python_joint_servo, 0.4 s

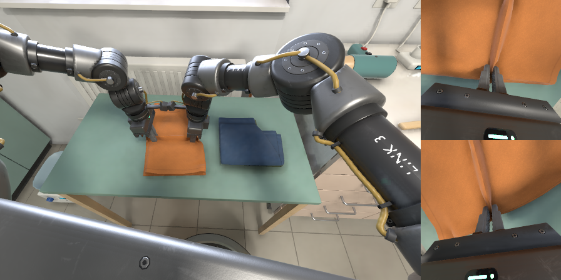R joints 95 -22 -119 61 -54 21 -101, 505 157 17, -3 16 -99, 98 19 0, 8. L joints 101 45 -123 111 -57 1 74, 479 301 18, 2 -12 -99, -98 -18 0, 7. Torso joints 576. Base. Camera 120 14 563, 58 11 -81, 19 -98 0
right.servo_j([1.666, -0.385, -2.080, 1.067, -0.951, 0.368, -1.765])
right.gripper.move(0.008)
left.servo_j([1.771, 0.788, -2.141, 1.943, -1.003, 0.014, 1.292])
left.gripper.move(0.007)
torso.move(0.576)
base.move(0.000, 0.000, 0.000)

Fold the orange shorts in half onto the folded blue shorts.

right.servo_j([1.680, -0.381, -2.072, 1.078, -0.959, 0.370, -1.759])
right.gripper.move(0.006)
left.servo_j([1.784, 0.790, -2.137, 1.950, -1.017, 0.025, 1.297])
left.gripper.move(0.006)
